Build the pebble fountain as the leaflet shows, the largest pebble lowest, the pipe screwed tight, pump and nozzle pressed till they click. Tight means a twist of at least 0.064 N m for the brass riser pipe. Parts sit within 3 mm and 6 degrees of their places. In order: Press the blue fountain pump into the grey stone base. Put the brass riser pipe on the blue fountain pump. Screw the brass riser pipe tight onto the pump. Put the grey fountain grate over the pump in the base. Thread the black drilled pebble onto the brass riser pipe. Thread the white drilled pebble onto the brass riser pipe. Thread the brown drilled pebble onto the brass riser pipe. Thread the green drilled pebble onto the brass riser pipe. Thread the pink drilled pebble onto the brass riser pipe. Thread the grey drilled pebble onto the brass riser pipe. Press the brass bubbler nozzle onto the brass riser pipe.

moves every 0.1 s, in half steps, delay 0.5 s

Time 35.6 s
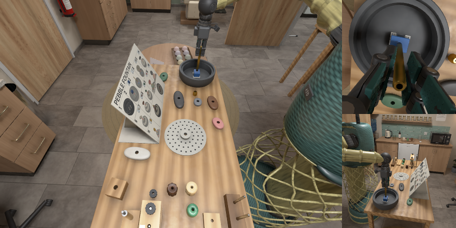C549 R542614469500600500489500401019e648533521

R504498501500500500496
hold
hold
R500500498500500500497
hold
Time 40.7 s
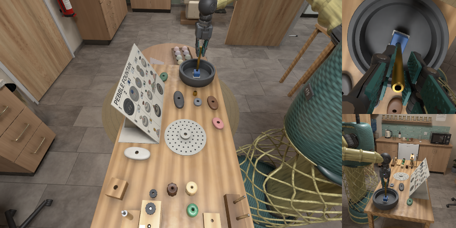C549 R543615469500600500599500515020e648530521

R500498498498400500500
R500500500498400500500
R500500500500400500500
R500500498500400500500
R500498498500400500500
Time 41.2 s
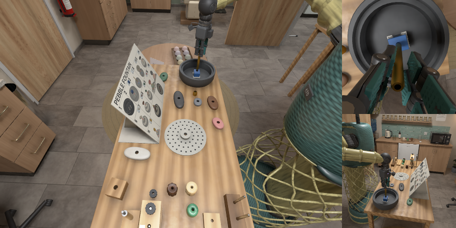C549 R542615470500600500537500593020e648531521

R498498498500400502500
R498500498498398502500e500508500
R500500500500400500500
R500500500500400500500
R500498498500400500500
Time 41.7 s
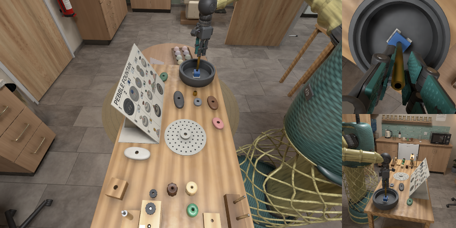C549 R543615470501600500447500585020e648531521

R500498498500400500500
R500498498500398500500e502510502
R500500498500400500500
R500500500500400500500
R498500500500400500500
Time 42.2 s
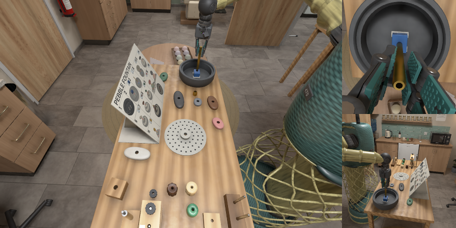C549 R542615470500600500400500507020e648532521

R498498498500400500500
R500498498500402500500
R500500498500434500500
R500500500500474500500
hold
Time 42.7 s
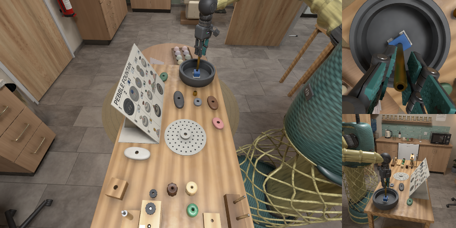C549 R543615470500600500430500429020e648533521

hold
hold
hold
R501498496
hold
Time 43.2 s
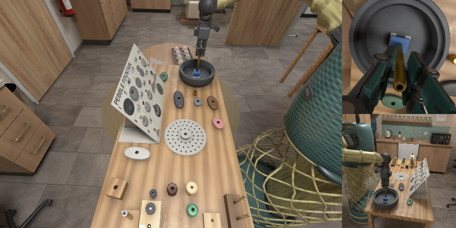C549 R542615470500600500489500401020e648533521

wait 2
R500500498500500500496
hold
R500500498500500500496
hold
R500498500500500500497
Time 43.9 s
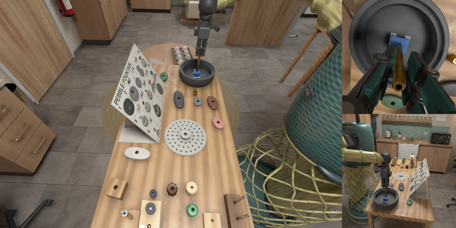C549 R543615469500600500489500401020e648533521

hold
R500498498500500500497
hold
R500498498500500500497
hold
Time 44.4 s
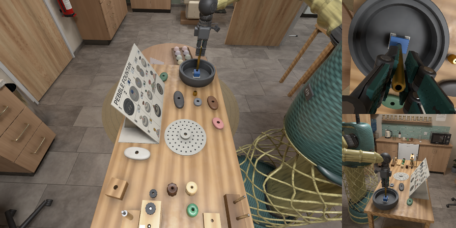C549 R543615469500600500489500401011e648533521

R502498498500516500500
R502498498500554500500e500504500
R500498498500586498500
R500498498500600498500
R502498498500602500500
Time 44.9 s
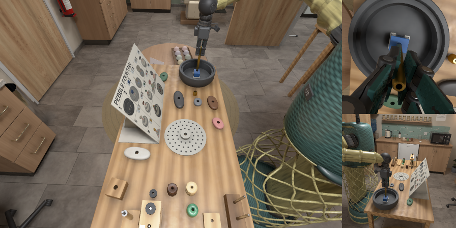C549 R542615469500600500489500401009e648533521

R502498498500602500500e504504501
R502498498500600498500
R502498498500600498500
R500498498502600498500
R500498498502600498500
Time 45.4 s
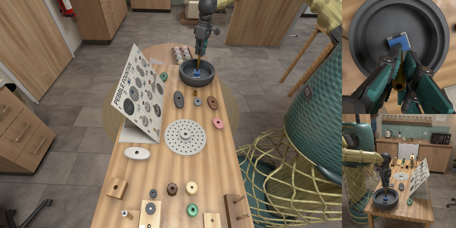C549 R542615469500600500432500427009e648533521

R502498498500600498500e500502500
R502498498500602500500
R502498498500600500500
R502498498500600500500
R502498498500600498500
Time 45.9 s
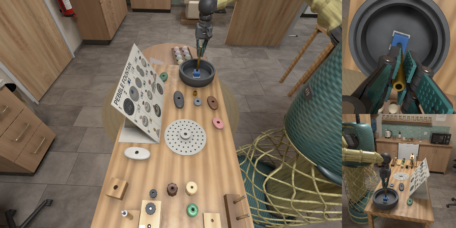C549 R542615469500600500401500512009e648532521

R502498498500600498500e498500500
R500498498500602498500
R502498498502600498500
R502498498502600498500
R502498498500600500500e504504501
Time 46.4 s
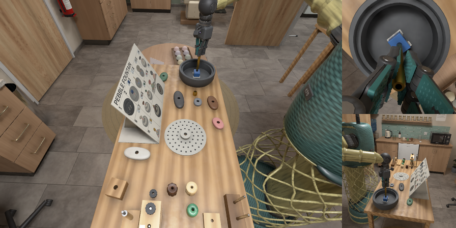C549 R542615469500600500460500592009e648531521

R502498498500600500500
R502498498500600498500
R500498498500602498500
R500498498502602498500
R502498498502600498500e498500500
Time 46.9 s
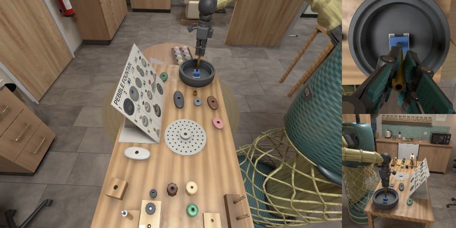C549 R542615469500600500543500590009e648531521

R502498498500600500500
R502498498500600500500
R502498498500594498511
R500498498500558498500
R500498500500520500500
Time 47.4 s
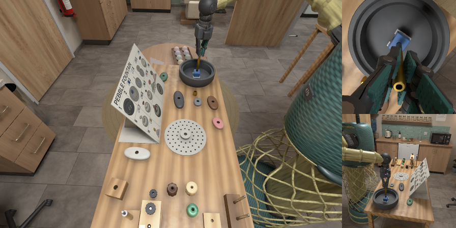C549 R542615469500600500598500518009e648530521

R500500500
R500500498500492500500
R498500498500456500500
R498498498500418500500
R500498498500398500500e502510502
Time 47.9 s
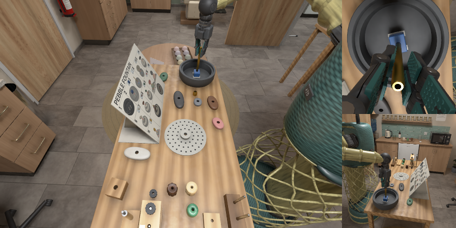C549 R543615469500600500585500448020e648530521

R500500498500396500500
R500500500500396500500
R500500500500396500500
R500498498500396500500
R500498498500396500500
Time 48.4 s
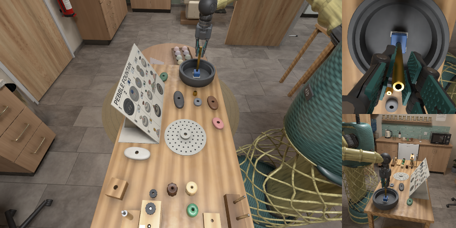C549 R543615469500600500599500486020e648529521

R500500498498396500500
R500500498498396500500e503510503
R500500500500394502500
R500500500500396502500
R500498498500396500500
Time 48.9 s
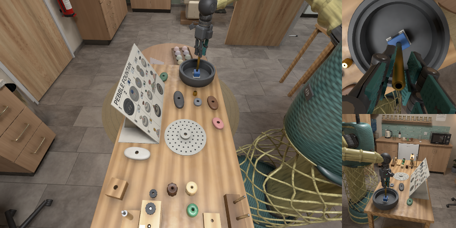C549 R543615469500600500559500581020e647530521

R500498498500396500500
R500498498500396500500
R500498500500396500500e502510502
R498500500500396500500
R500502500498396500500
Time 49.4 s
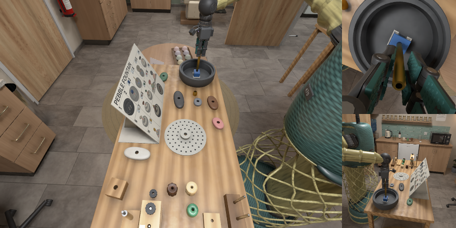C549 R543615469500600500466500594020e648532521

R498498498498396500500
R500498498500396500500
R500498498500396500500
R500500498500396500500
R498500500500400502500e502508500
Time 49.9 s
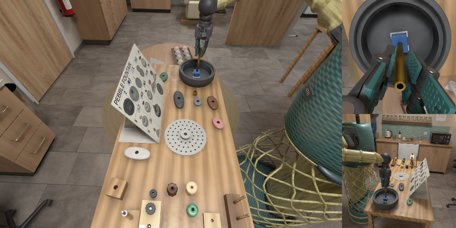C549 R543615469500600500403500524020e648533521

R498498498500434500500
R500498498500476500500
hold
hold
R500500500500500500496
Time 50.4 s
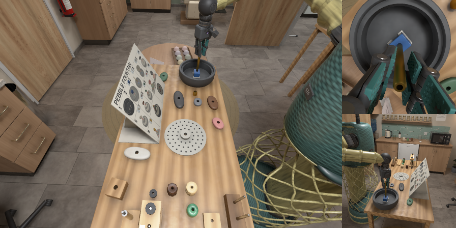C549 R543615469500600500426500433020e648533521

R500500500
hold
R500498498500500500497
hold
R500500498500500500497
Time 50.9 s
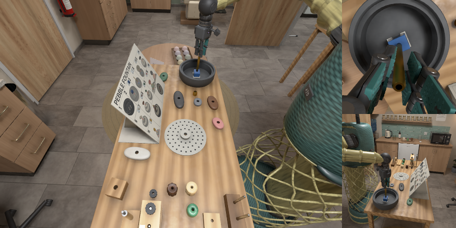C549 R543615469500600500433500426020e648533521

hold
hold
R502500498500500500497
hold
hold
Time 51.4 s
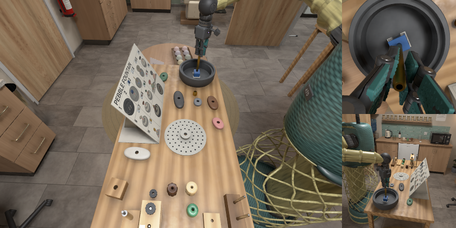C549 R543615469500600500433500425010e648533521

R502500498500506498500
R500500498500538498500
R502500498500576498500
R502500498500596500500
R502500498500600500500e500502500
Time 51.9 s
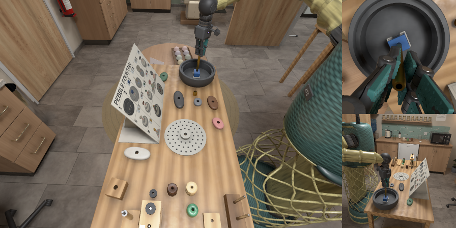C549 R543615469499600500433500425009e648533521

R502500498500602498500
R502500498500602498500
R502500498500600498500
R502500498500600498500e500502500
R502500498502600498500
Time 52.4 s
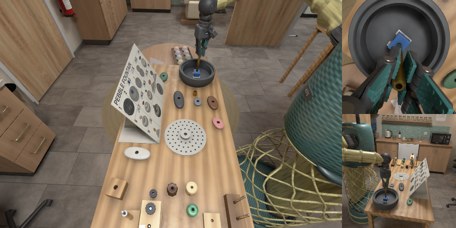C549 R543615469500600500402500481009e648533521

R502500498502602498500
R502500498500602500500
R502500498500600500500
R502500498500600498500e498500500
R502500498500598498500
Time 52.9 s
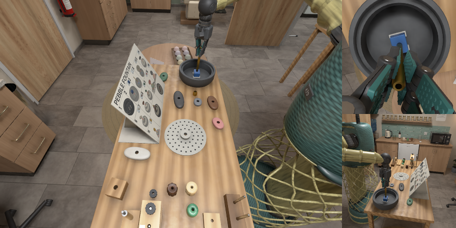C549 R542615469500600500421500562009e648532521

R502500498500582498500
R502500498500562498500
R502500498500552498500
R502500498500552498500e498502500
R502500498500552498500
